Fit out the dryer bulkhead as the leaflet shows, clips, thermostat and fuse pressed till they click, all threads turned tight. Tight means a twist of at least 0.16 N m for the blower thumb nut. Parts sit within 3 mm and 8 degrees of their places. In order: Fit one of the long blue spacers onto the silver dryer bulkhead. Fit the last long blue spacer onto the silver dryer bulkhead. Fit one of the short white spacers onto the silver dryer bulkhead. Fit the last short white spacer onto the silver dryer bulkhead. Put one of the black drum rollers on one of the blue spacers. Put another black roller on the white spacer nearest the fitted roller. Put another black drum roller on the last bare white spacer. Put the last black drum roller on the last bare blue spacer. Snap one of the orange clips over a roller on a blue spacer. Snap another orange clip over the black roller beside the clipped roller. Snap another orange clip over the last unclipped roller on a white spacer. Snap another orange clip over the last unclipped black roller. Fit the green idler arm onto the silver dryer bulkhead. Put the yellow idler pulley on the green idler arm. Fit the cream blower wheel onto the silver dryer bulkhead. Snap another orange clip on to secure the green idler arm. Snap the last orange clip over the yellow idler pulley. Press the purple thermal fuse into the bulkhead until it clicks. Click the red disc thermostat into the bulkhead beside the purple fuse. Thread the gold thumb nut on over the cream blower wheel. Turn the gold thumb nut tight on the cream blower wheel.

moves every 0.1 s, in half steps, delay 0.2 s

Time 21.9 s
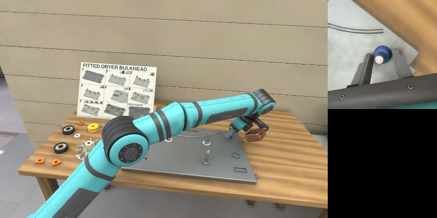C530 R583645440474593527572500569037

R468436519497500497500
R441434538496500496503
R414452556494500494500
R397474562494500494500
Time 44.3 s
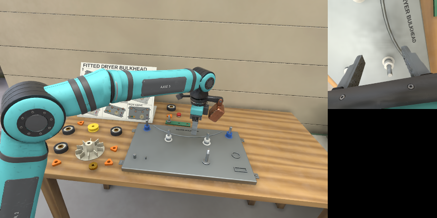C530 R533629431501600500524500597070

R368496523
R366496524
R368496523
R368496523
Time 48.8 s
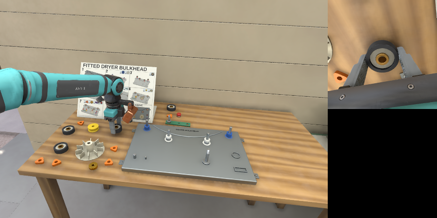C530 R446643447500600500524500597055

R582430504
R602458505
R613482506
R615494506
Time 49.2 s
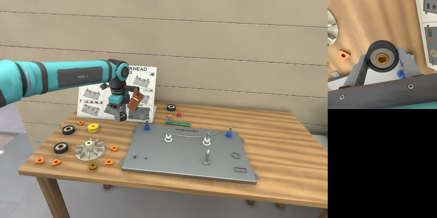C530 R460627448500600500525500597055

R602502505
R585506503
R558508502
R535510501
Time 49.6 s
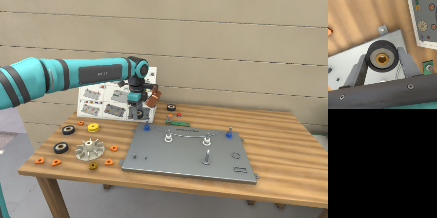C530 R477627449500600500524500597055

R515508500
hold
hold
hold
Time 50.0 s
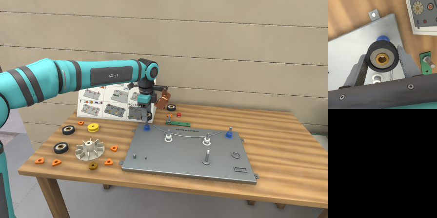C530 R483629449500600500525500597055

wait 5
R498502500
R500508500500498500500
R500514500500484500500
R500512500500470500500
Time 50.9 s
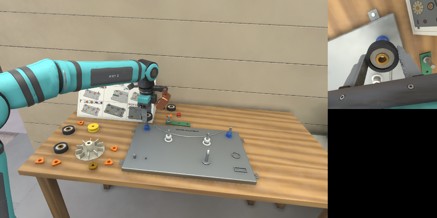C530 R483630450500600500524500597055

R498510498502458500500
R498512498502458500500
R498530498500470500500
R498548500500486500500
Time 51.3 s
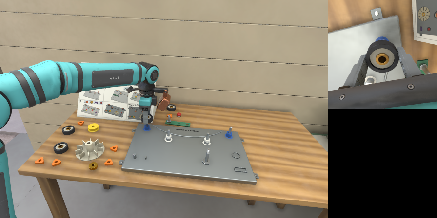C530 R484633450500600500503500600055

R498544500
R498524500
hold
hold
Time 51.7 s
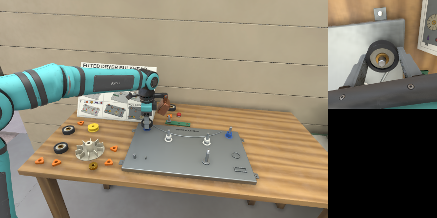C530 R484640450500600500497500600055

R498500498500500500512
hold
hold
hold
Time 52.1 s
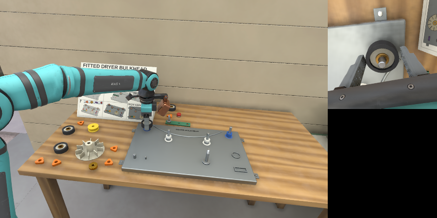C530 R483641450500600500497500600067

R498492500
R496474500
R490454496
R461440483
R427442470500500500503
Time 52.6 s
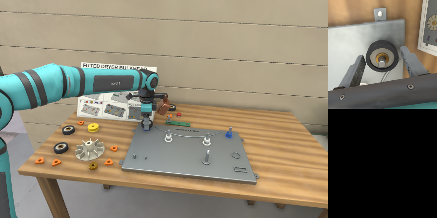C530 R483638450500600500497500600067

R397454461
R383470454
R379486452
R377494452
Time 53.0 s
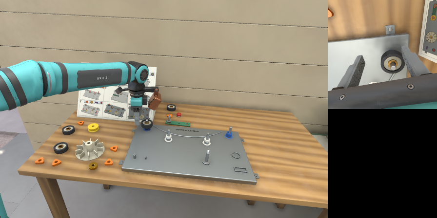C530 R468630444500600500497500600070

R378496452
R377496452
R378496450
R378498450
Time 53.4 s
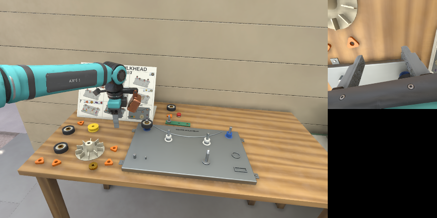C530 R446629435500600500497500600070

R377498452
R377498452
R377500452
R378504450
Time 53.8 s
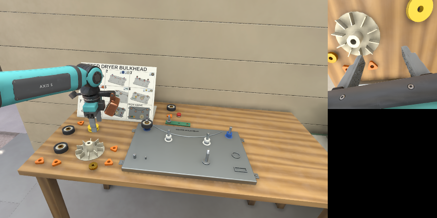C530 R425629427501600500497500600070

R379514452
R385524454
R403538461
R425546470
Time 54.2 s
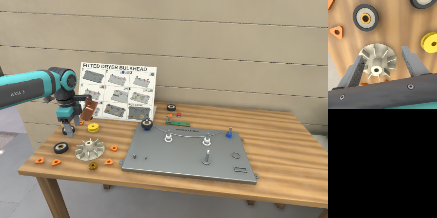C530 R401633417501600500497500600070

R453546480
R474538491
R490522496
hold
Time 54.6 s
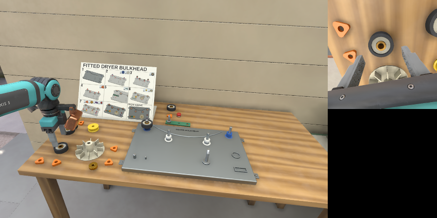C530 R393640414500600500497500600070

R500500498
hold
hold
hold
hold
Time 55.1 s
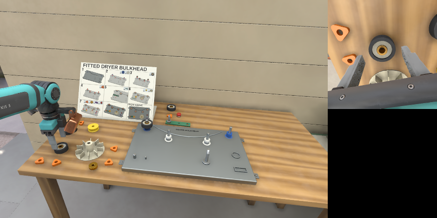C530 R393642414500600500497500600070

hold
R500498498
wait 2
R500514498
R500530498
R500544498
R498542498
R498530498
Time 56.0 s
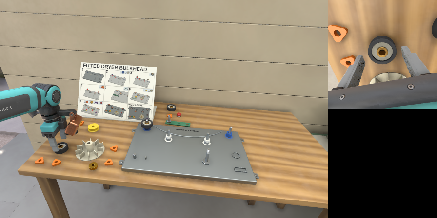C530 R393646414500600500497500600070

R498514498
hold
R500498498
R500496498500500500460
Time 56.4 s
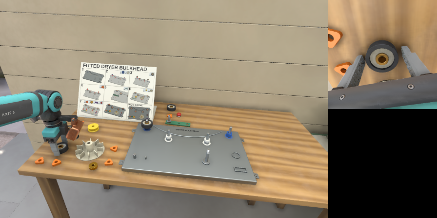C530 R393651414500600500497500600070

R500498498500500500460
R500498498500500500460
R500498498500500500490
R500494498500500500490
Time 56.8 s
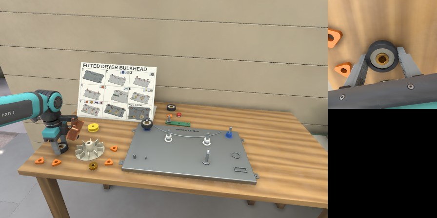C530 R393651414500600500497500600054

R500476498500500500490
R502450500
R512418500
R528396503
R556396506
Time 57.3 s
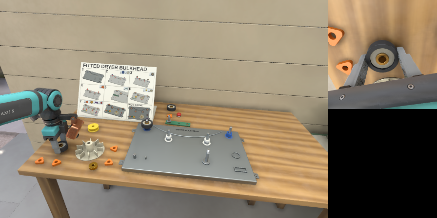C530 R393646414500600500497500600054

R584410511
R608440516
R621464518
R630484516
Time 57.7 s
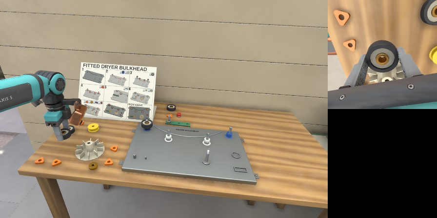C530 R404629416499600500497500600054

R634494516
R634496516
R634498516
R633498518
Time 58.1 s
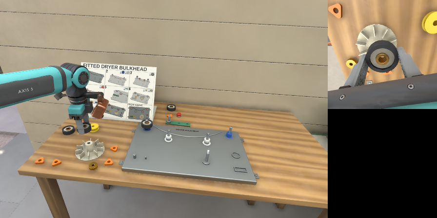C530 R427626419499600500497500600054

R634500516
R632500516
R632498516
R631498518
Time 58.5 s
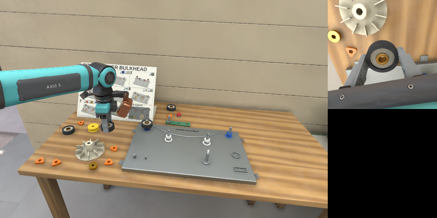C530 R450626422499600500497500600054

R633498518
R633500518
R631500518
R631500518
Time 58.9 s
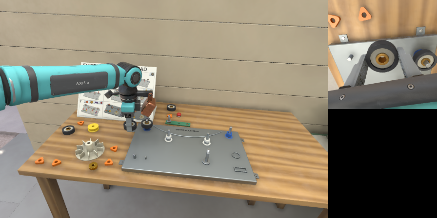C530 R473626426499600500497500600054

R627502518
R618504516
R600506513
R572510508
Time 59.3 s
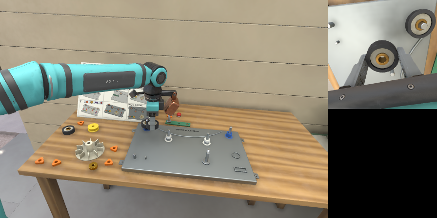C530 R497626429499600500497500600054

R544512505
R520508503
hold
hold
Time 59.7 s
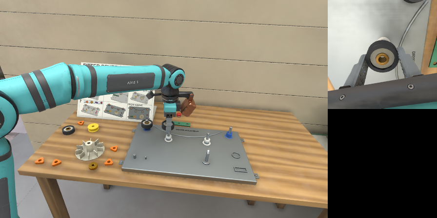C530 R510629431499600500497500600054

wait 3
R496496500
hold
R494496500
hold
hold
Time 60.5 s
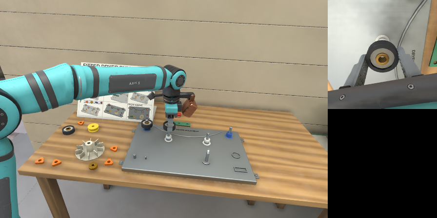C530 R510629431500600500497500600054

hold
R498502500
R500508500500498500500
R500512500500484500500
R498512500500470498500
